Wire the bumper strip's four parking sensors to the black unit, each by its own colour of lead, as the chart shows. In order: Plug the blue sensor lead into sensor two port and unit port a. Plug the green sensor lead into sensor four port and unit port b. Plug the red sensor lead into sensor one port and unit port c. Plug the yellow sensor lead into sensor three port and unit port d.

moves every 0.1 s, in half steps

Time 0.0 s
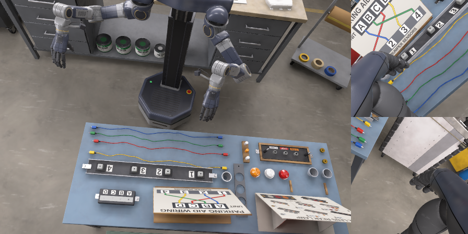C562 R385772473500600500477500403096t515488623i521606624m504606625r487607622l472604602e410768555 L569777409500600500523500597096t515512623i521394624m504394625r487393622l472396602e626774470

R501498502 L501500502
Lm500502500
Li498500500m500519499r500511501l500502501
Li496500500m500544485r500542494l502524507
Li495500500m501555462r502563467l506554496
Lm502541456r503551448l507561468
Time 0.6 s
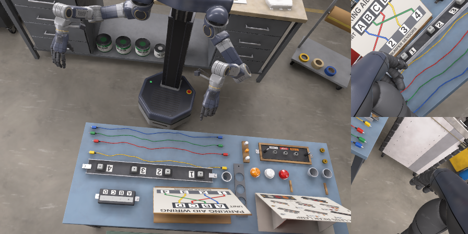C562 R385772473500600500477500403096t515488623i521606624m504606625r487607622l472604602e410768555 L569777409500600500523500597081t515512623i517394624m504439609r488437614l474423609e626774470

Li498500500l504537454
Lm501504487l502511463
Lm501501494l500500484
Lm500500495r500500495l501500495
Rm500498500 Ll500500498
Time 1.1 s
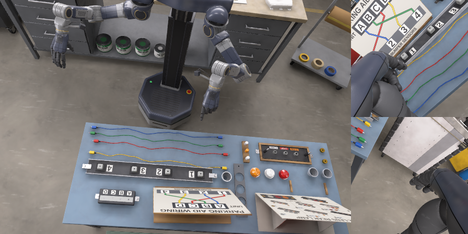C562 R385772473500600500477500403096t515488623i521606624m504606625r487607622l472604602e410768555 L569777409500600500523500597072t515512623i515394624m506456575r490460568l479461560e626774470

Ri498500500m500481499r500489501l500498501 Lr500500498
Ri496500500m500456485r500458494l502476507 Lr500499499
Ri495500500m502445462r502437467l506446496
Rm502459456r503449447l507439468
Ri498500500m502482469r502476456l505461455
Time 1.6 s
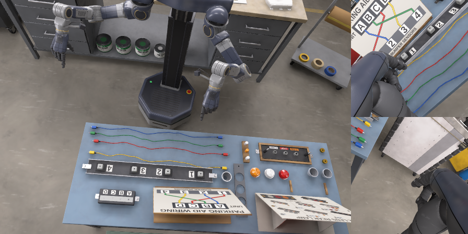C562 R385772473500600500477500403072t515488623i516604624m506545585r490540580l478541587e410768555 L569777409500600500523500597072t515512623i515394624m506456574r490459566l479461560e626774470

Rl501489465
Rm500499494r500500496l500501484
Rm500500495r500500498l500501494
Rr500501496l501500497 B503498502
B512493507
